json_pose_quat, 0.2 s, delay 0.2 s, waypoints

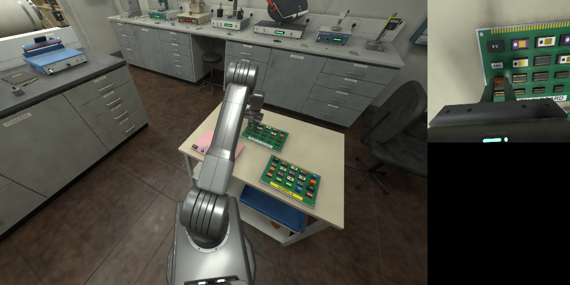R 640 -323 40, 1 -1 -100, -61 -79 0, 19. Base. Camera -93 -7 738, 66 -6 -75, -9 -100 0
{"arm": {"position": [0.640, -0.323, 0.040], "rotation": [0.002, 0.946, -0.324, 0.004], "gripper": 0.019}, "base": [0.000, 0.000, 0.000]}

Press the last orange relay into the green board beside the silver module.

{"arm": {"position": [0.638, -0.321, 0.021], "rotation": [-0.002, 0.947, -0.320, 0.002], "gripper": 0.000}}
